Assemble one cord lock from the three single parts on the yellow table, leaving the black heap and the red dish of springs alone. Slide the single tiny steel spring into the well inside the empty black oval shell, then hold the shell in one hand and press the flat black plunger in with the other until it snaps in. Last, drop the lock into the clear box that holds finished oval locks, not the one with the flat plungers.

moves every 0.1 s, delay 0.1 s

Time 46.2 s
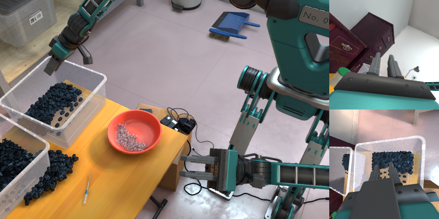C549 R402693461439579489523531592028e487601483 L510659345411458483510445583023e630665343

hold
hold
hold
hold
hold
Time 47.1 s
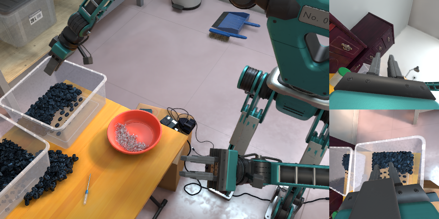C549 R402693461439579489523531592028e487601483 L510659345411458483510445583023e630665343

hold
hold
hold
hold
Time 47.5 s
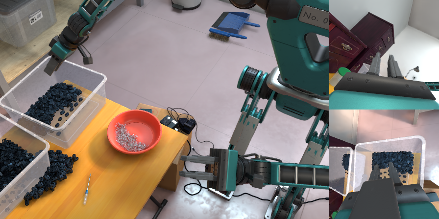C549 R402693461439579489523531592028e487601483 L510659345411458483510445583023e630665343

hold
hold
hold
hold
hold
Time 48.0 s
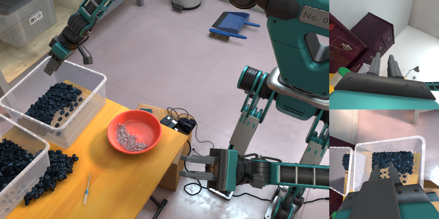C549 R402693461439579489523531592028e487601483 L510659345411458483510445583023e630665343

hold
hold
hold
hold
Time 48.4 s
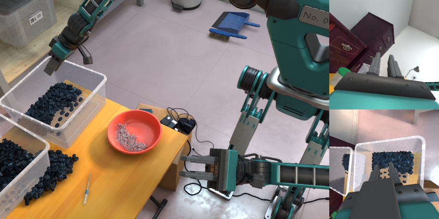C549 R402693461439579489523531592028e487601483 L510659345411458483510445583023e630665343

hold
hold
hold
hold
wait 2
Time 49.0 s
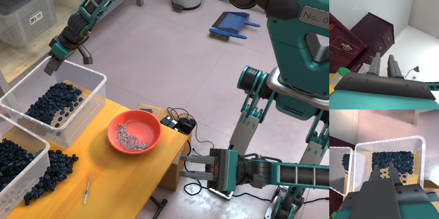C549 R402693461439579489523531592028e487601483 L510659345411458483510445583023e630665343

hold
hold
hold
hold
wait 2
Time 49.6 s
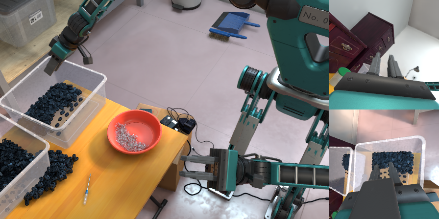C549 R402693461439579489523531592028e487601483 L510659345411458483510445583023e630665343

hold
hold
hold
hold
